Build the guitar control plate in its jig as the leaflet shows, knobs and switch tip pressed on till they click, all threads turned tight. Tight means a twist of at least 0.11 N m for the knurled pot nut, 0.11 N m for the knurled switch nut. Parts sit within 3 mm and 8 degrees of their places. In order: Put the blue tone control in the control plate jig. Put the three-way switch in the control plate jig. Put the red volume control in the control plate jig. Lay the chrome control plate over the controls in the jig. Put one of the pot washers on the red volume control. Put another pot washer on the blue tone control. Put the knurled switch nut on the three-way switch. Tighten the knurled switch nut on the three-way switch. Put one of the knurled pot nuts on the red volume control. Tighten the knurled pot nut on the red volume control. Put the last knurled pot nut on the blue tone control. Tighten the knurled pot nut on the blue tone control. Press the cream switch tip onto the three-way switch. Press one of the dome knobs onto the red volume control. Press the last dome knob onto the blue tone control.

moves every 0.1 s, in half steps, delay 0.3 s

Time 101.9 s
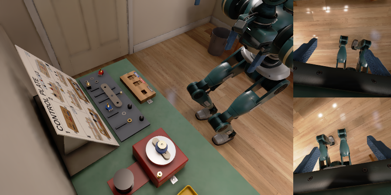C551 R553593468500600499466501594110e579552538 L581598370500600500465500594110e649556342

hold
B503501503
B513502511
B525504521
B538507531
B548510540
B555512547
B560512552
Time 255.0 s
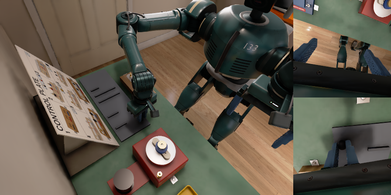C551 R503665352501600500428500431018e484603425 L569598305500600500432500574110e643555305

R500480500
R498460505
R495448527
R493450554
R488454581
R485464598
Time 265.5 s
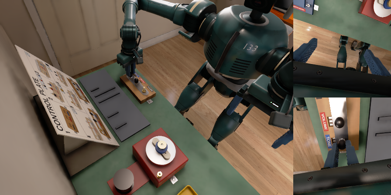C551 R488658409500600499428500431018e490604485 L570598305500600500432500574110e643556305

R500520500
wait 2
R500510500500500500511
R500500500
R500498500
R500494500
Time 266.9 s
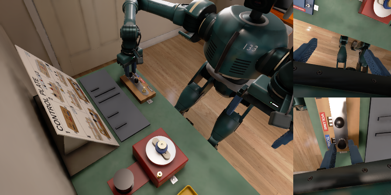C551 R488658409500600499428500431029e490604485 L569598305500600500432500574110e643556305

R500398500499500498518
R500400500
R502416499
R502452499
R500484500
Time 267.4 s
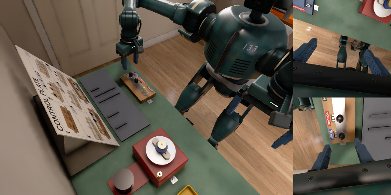C551 R488642409500600499428499431059e490599484 L569598305500600500432500574110e643556305

hold
hold
hold
hold
hold
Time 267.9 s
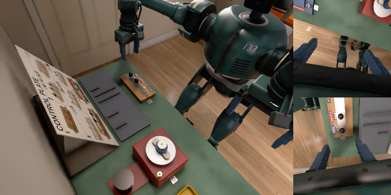C551 R488630409501600499428500431060e489596482 L569598305500600500432500574110e643556305

hold
hold
hold
hold
hold
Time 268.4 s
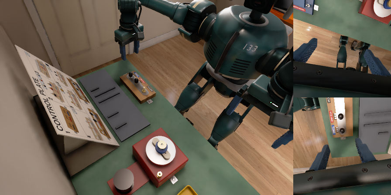C551 R488630409501600499428500431060e489596482 L569598305500600500432500574110e643556305

done
